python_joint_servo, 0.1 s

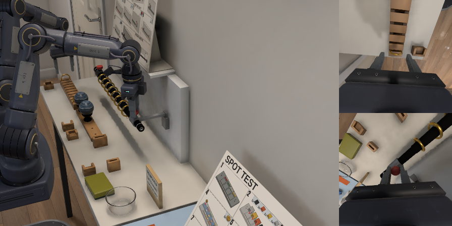R joints -60 45 -88 87 27 81 12, 464 -219 183, 1 0 -100, 61 79 1, 24. L joints 12 15 -34 92 -7 61 50, 354 511 82, 0 0 -100, -100 -2 0, 62. Torso joints 406. Base. Camera 32 -1609 954, 33 82 -47, 92 -38 -2
right.servo_j([-1.048, 0.788, -1.533, 1.521, 0.479, 1.412, 0.217])
right.gripper.move(0.024)
left.servo_j([0.206, 0.266, -0.594, 1.610, -0.114, 1.067, 0.864])
left.gripper.move(0.062)
torso.move(0.406)
base.move(0.000, 0.000, 0.000)

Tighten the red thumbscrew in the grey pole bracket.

right.servo_j([-1.047, 0.874, -1.633, 1.521, 0.586, 1.461, 0.612])
right.gripper.move(0.038)
left.servo_j([0.207, 0.267, -0.594, 1.610, -0.113, 1.067, 0.863])
